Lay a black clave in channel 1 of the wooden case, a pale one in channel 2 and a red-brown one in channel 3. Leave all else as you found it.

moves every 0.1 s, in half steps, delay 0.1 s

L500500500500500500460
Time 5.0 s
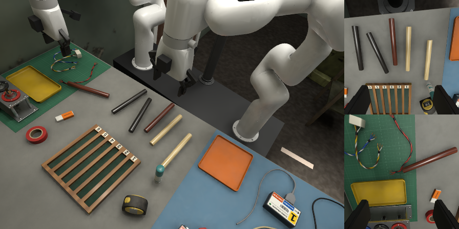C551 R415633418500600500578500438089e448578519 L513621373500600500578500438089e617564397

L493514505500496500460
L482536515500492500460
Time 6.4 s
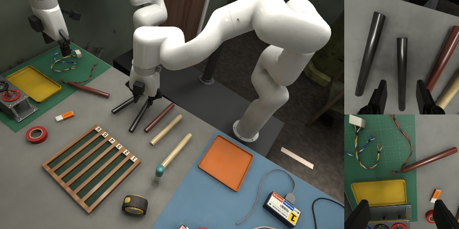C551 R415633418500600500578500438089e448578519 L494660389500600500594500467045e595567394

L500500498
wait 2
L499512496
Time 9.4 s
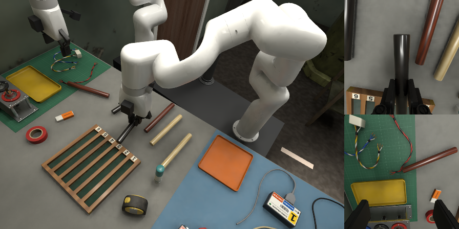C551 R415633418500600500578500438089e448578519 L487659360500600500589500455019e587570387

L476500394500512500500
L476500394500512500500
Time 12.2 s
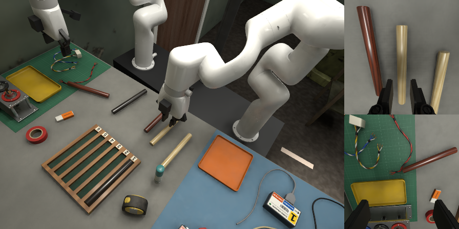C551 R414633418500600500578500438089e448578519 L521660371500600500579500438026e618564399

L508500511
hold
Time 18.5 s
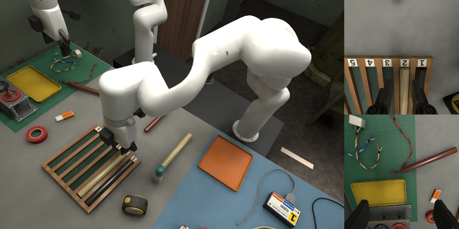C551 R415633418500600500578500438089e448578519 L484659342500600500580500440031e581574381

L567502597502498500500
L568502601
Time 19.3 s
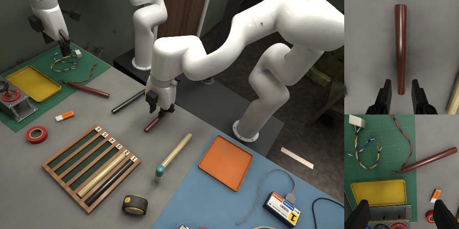C551 R415633418500600500578500438089e448578519 L511660382500600499581500442031e611564397

L528502538
L513502518
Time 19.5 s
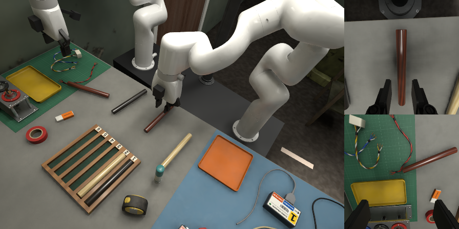C551 R415633418500600500578500438089e448578519 L513660386500600499581500442031e613564398

hold
L500500500
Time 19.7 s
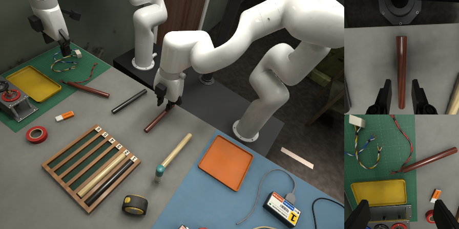C551 R415633418500600500578500438089e448578519 L514660387500600500581500442031e615564399

hold
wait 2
L495518495500500500514
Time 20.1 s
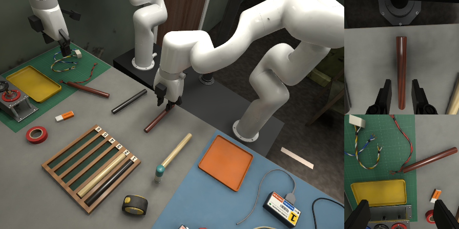C551 R415633418500600500578500438089e448578519 L514660387500600500581500442031e615564399

L493538491
L497554490
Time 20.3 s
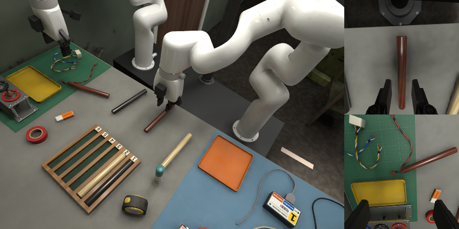C551 R415633418500600500578500438089e448578519 L514662386500600500581500442038e612564398

L497550494
L498540498
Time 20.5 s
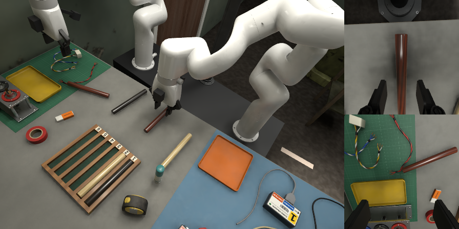C551 R415633418500600500578500438089e448578519 L513668385500600500581500442045e609564397

L500526500
L500512500
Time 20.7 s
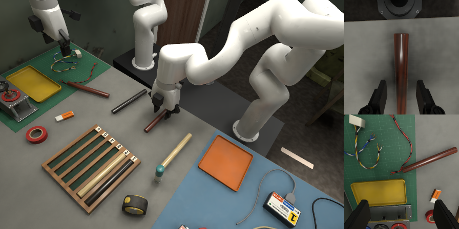C551 R415633418500600500578500438089e448578519 L513672385500600500581500442045e608564397

hold
hold
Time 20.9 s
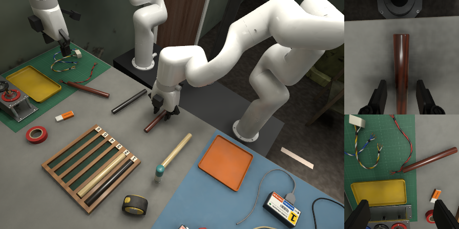C551 R415633418500600500578500438089e448578519 L513673385500600500581500442045e608564396

hold
L498500500500500500468
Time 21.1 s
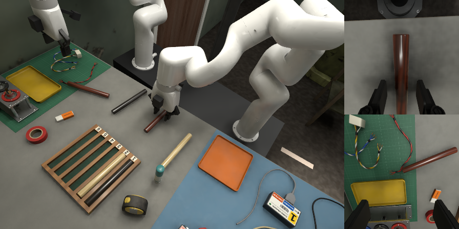C551 R415633418500600500578500438089e448578519 L513673385500600500581500442045e608564396

hold
hold
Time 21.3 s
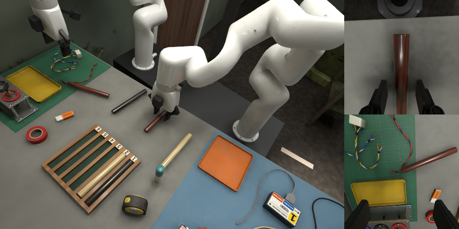C551 R415633418500600500578500438089e448578519 L513673385500600500581500442030e607564396

hold
hold
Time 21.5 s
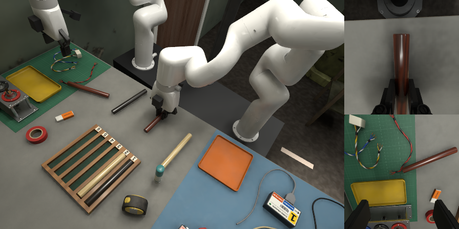C551 R415633418500600500578500438089e448578519 L513673385500600500581500442019e607564396

hold
L500484500
L500458498500498500490
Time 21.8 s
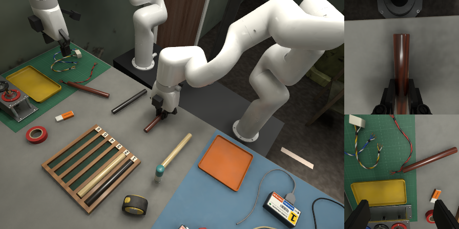C551 R414633418500600500578500438089e448578519 L513672385500600500581500442019e608564397

L486436486
L468432462502500500500
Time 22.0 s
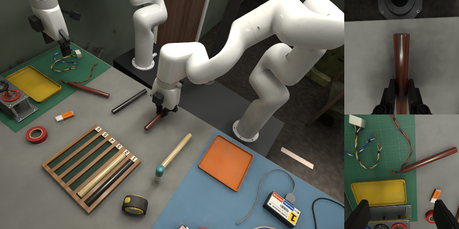C551 R415633418500600500578500438089e448578519 L512665385499600500582500442019e610564397

L448450437502502498500
L434472423
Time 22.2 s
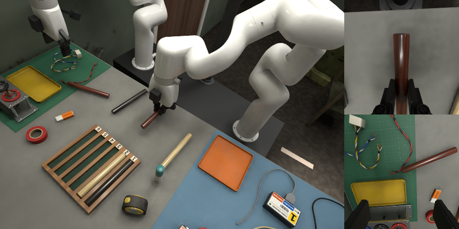C551 R415633418500600500578500438089e448578519 L507659379499600500581501442019e607564396

L427492418500502498500
L428498414
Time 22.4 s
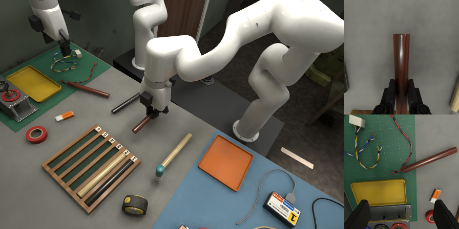C551 R414633418500600500578500438089e448578519 L500659370501600501581500441019e599566392

L427498416500502502500
L426500414
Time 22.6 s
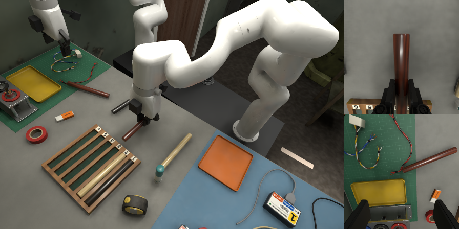C551 R415633418500600500578500438089e448578519 L492658361501600501581500441019e592568388

L427500416e424538467
L425500416498502500500
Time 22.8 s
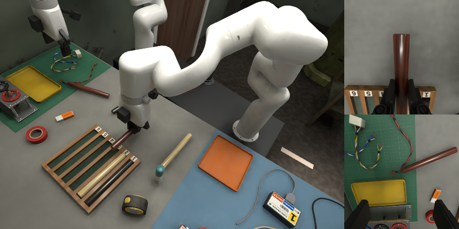C551 R415633418500600500578500438089e448578519 L485658353500600501581500441019e584572384

L425502416
L427502416
